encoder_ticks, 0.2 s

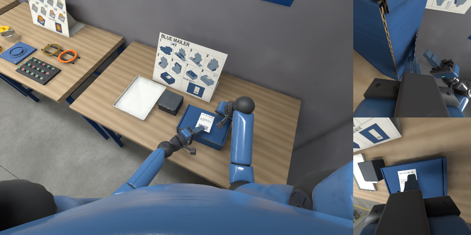R joints 9 1 110 14 -91 23, 508 -228 145, 36 18 -91, -42 -84 -34, 0. L joints -35 -5 80 93 -21 -1, 450 -141 102, 53 -82 -22, 22 -11 97, 0. Torso joints 819. Base. Head -2 61. Camera 95 -2 876, 48 -2 -88, -3 -100 0
2147,2055,3302,2204,1013,2309,0,1652,1995,2956,3111,1804,2031,0,819,0,0,2048,2026,2744

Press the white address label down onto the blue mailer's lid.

2138,2060,3287,2207,1027,2312,0,1650,1997,2938,3160,1805,1975,0,819,0,0,2048,2026,2744
